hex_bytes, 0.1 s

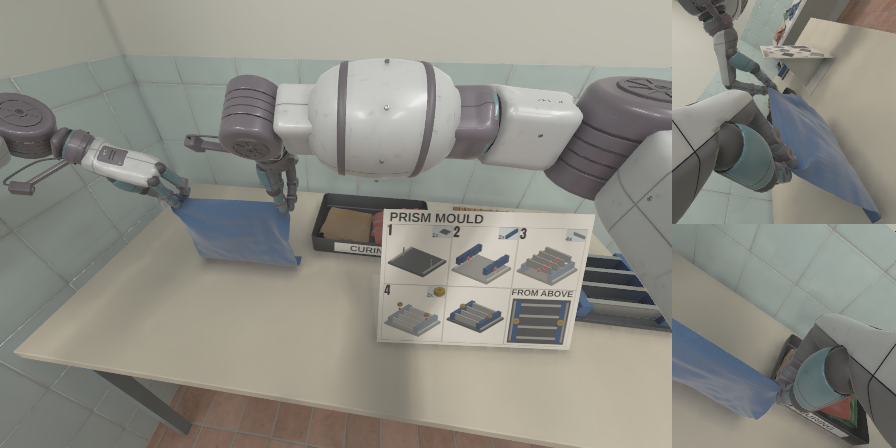R -118 343 478, 0 100 0, 12 0 99, 0, tips 18 52 154, 29 63 155, 6 62 155. L -370 348 504, 22 88 41, -97 17 15, 0, tips 17 -50 153, 32 -58 154, 6 -64 156. Base. Head 6 40. Camera 590, 0 64 77, 100 0 0

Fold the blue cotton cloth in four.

7FA78A85A800800800FFF8008008008008008008008008008868098177EA820803FEC800800800800800800800800800800800800800800
